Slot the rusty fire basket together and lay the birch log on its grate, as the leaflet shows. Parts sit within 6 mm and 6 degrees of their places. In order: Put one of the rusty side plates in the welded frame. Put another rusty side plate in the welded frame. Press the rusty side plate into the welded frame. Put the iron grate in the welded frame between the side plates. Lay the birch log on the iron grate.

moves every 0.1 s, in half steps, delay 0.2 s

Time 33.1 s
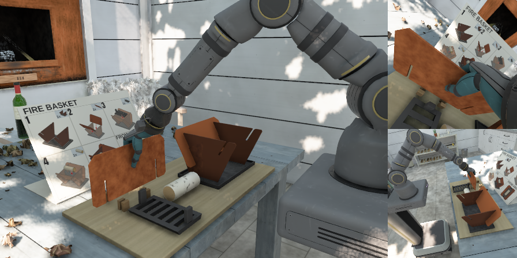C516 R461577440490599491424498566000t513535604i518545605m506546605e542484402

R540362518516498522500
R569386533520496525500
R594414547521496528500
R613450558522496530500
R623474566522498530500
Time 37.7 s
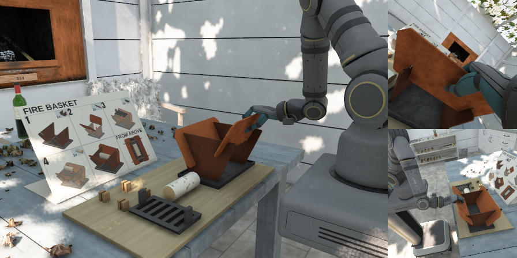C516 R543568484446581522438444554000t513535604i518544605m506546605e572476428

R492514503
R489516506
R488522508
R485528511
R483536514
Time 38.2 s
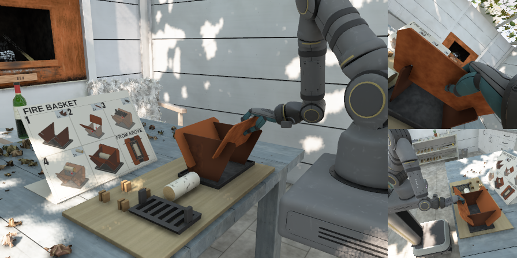C516 R541571484446581522438444554000t513535604i518544605m506546605e571478430

R480540514
R480540514501500498500
R481536513
R488522508
hold
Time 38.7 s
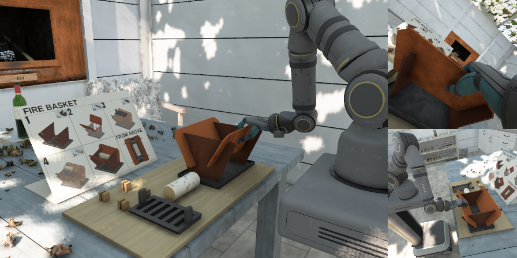C516 R537579487446581522437444554000t513535604i518544605m506546605e567485436

R500498500
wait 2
R500500500t505527485i498482490m499491495
R499502502t502510496i499494497m500497498
Rt500499500i500501500m500501500
R501498498t500499500i500501500m500501500
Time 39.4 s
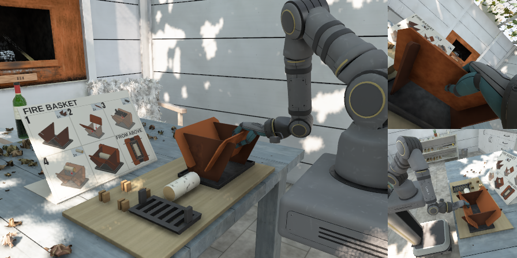C516 R536583489446581522437444554000t513535604i518545605m506546605e566488438

R508480494t500499500i500502500m500502500
R520458486t500499500i500502500m500502500
R534426476t500494500i500505500m500506500
R537406466498500499500t500487499i500511500m499511500
R507412458497500492500t500484500i500515500m499516500
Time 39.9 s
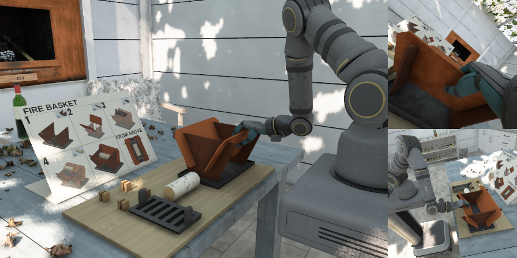C516 R537580488446581522437444554004t513531604i518547605m506548605e567486436

R462432452496498483500t500482500i500518500m498518500
R415464448494498476500t500482500i500518500m498518500
R387484447492500472500m499511500
R374498444491500471500
R372502440492500469500t500497500
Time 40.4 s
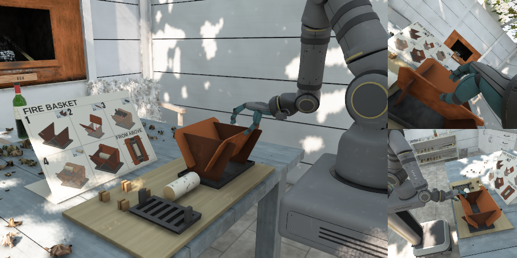C516 R535565479452585521433450554047t513510604i518569605m504571605e573471419

R375502434492500469500
R371508429492500472500
R372508424494500476500t508508501
R381506421496498480500t512515502
R413506417494500482500t503505500
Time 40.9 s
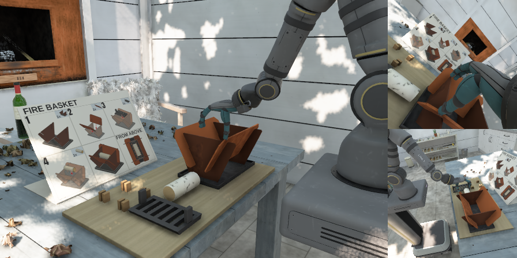C516 R513565466474595515424470558072t504491602i518575605m504576605e571466406

R433502418496500486500t500501500
R446504419496500489500t498499500
R456504420497500492500
R463512418497500492500t499499500
R465522415497500492500
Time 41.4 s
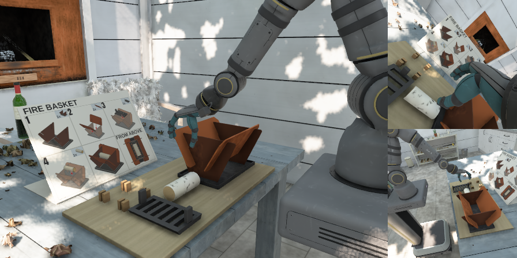C516 R493566449486598512421482558059t513504604i518575605m504576605e564467398

R465548412498500487500
R467574413497500485500
R472600431497500482500
R481614452494500482500
R490606475495500485500
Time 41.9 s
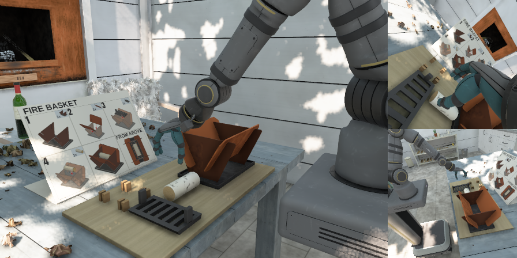C516 R486573430494599509419490558059t513503604i518575605m504576605e555472383

R496584489496500489500
R500550497
R500522500
R499506502498500499500
R500498503
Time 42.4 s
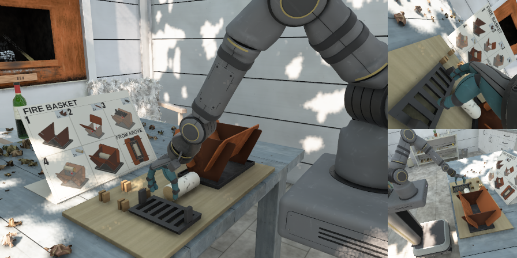C516 R483593424505600507419499559059t513503604i518575605m504576605e542484379

hold
hold
hold
hold
hold
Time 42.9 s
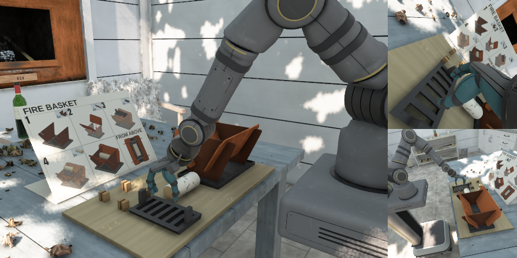C516 R483594424505600507419500559059t513503604i518575605m504576605e541484379

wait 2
R502516504
R500534506
R500552506
R499558504
R499550502
R500540500
R500528500e485524495
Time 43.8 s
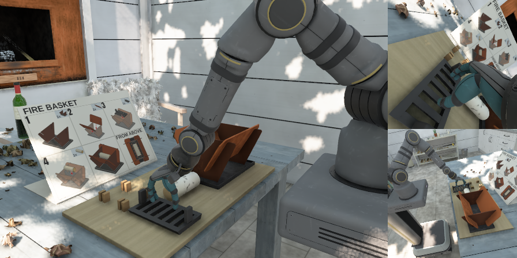C516 R483601424505600507419500559059t513503604i518575605m504576605e538489381

R502524501e487522497
R502518501m499499500e491516495
R502510501500500500500e494508500
hold
Rm500499502
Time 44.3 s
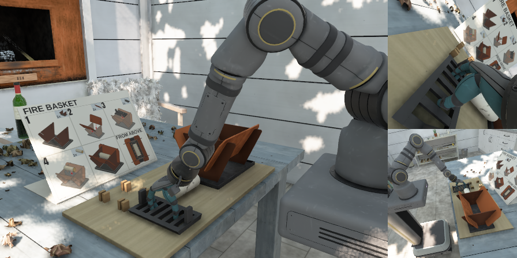C516 R483607424504600507419499559062t512502604i518577605m504576604e534493381

Rt501502501
Rt501509501i500494501m500497501
Rt501525498i499484500m500492499
Rt503539492i499474497m501486498
Rt503543489i499471496m501485498
R502506501
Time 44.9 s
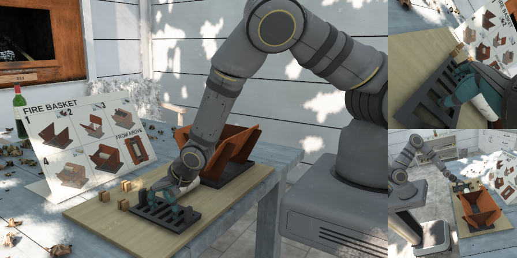C516 R483607424504600508419499558059t512503605i518575605m503575605e534494380

R502492501498500496500m500485498
R502472501
R500436503498496496500
R500398503498490499500
R500372503498480499500
R499356504500472500500
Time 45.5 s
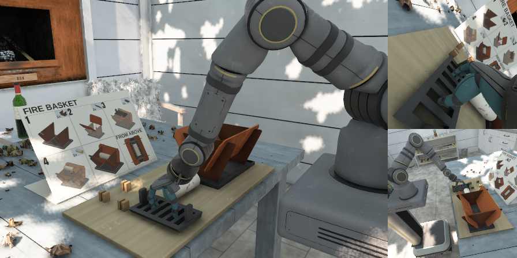C516 R483604424506600507419501558058t513505605i517575605m503575605e536491380

R499358510500466500500
R501368514499464502500
R503396521500468500500
R501418527502472501500
R501442530502476501500
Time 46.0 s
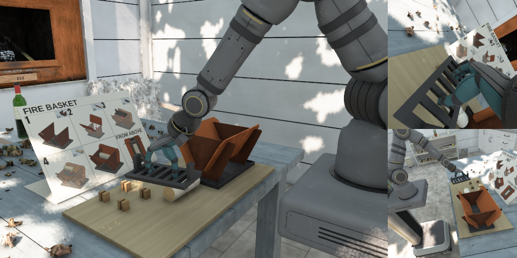C516 R483578425505600508409502542058t513505605i517575605m503576605e553473389

R502454531499478502500
R504464532499480502500
R502468534500482500500
R503472537500482500500
R503476542500480500500
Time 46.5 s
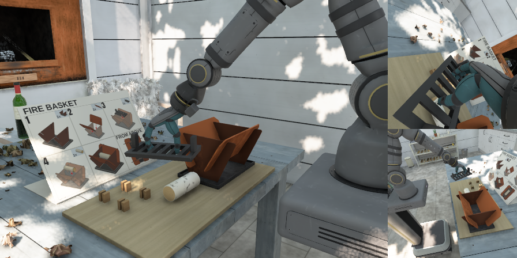C516 R483566431503600508403501524058t513505605i517575605m503576605e564468401

R505480552500476500500
R506482563499474502500
R509486579499470502500
R514490591500466503500
R522494603502460501500
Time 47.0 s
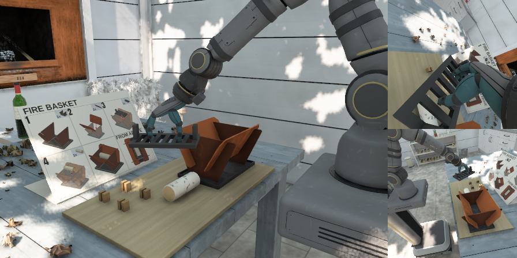C516 R484562440502600509400501509058t513505605i517575605m503576605e568469412

R532496607502456501500
R542496608502454501500e538556588
R550496601500454503500e536558581
R557498596500454503500
R563498592500454500500t501541489m501484497
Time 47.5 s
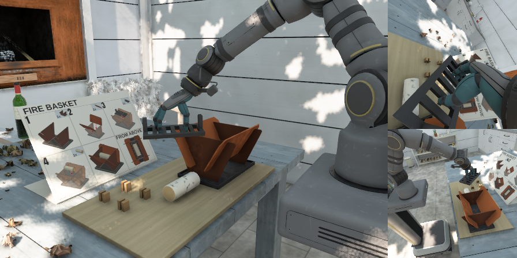C516 R488561461499600510402501480058t513505605i517575605m503576605e574477430

R570498587500454500500
R574496582500452500500
R581496578502452501500
R584496575502454501500
R586496569502456501500
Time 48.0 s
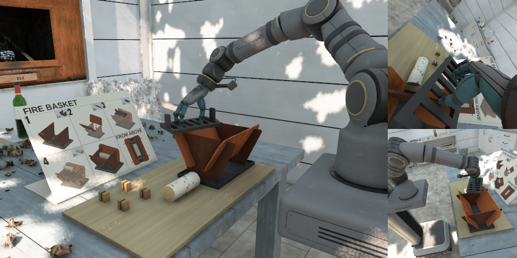C516 R501562480495600508414500448058t511505605i518575605m503576605e580490443

R584496565500458500500
R573496553501464498500
R557496538501472498500t504541489
R533494520
R515494507500492500500
